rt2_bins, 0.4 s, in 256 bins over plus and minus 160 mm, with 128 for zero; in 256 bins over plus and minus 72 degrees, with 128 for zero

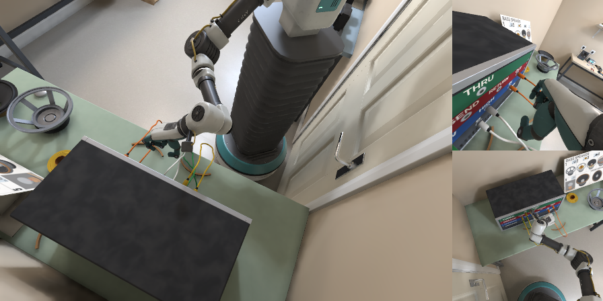R 340 -656 971, 16 -24 -96, -55 -83 11, 25, tips 16 19 106, 16 75 107, 7 44 74, -10 40 66, -21 39 60. Base. Camera 685 -635 1632, -40 25 -88, 32 94 12

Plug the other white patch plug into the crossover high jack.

0 110 131 145 119 144 135 184 128 127 128 128 128 128 128 128 128 128 128 128 128 128 128 128 128 128
